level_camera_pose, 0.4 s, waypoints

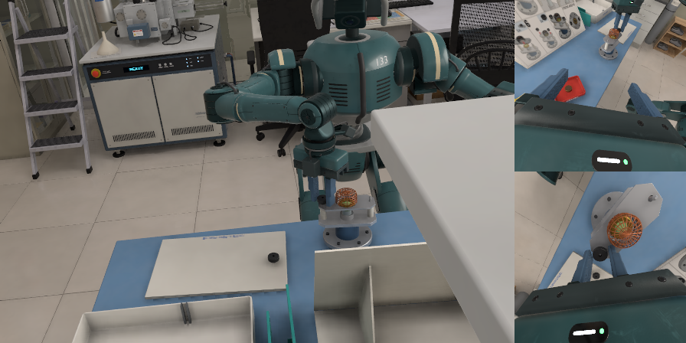R 83 603 949, 1 100 1, 77 0 -64, 30. L 466 514 1040, -81 46 -37, -39 4 92, 110. Camera 719, -5 48 87, 99 10 0
R521651487501600501577500436030 L616628510419546463461504592110

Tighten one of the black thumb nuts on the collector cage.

R521651487501600501600499502020
